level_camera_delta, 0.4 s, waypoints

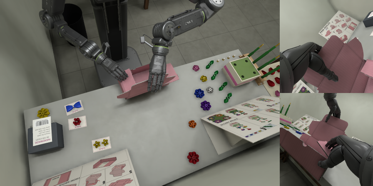R -37 732 395, 60 76 -27, 50 -61 -61, 55, tips 13 9 105, 17 76 105, 3 76 105, -10 72 102, -23 73 92. L 90 592 292, -5 94 -33, 15 34 93, 81, tips 13 10 103, 18 -86 105, 3 -90 106, -11 -90 102, -24 -88 86. Base. Camera 1584, 7 93 37, 100 -7 0

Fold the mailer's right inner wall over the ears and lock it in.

R500500500500500500496t500501500i500497500m500499500r500498500l500498500 L467493583488500502500t500500500i500497499m500500501l500500500 B500500500
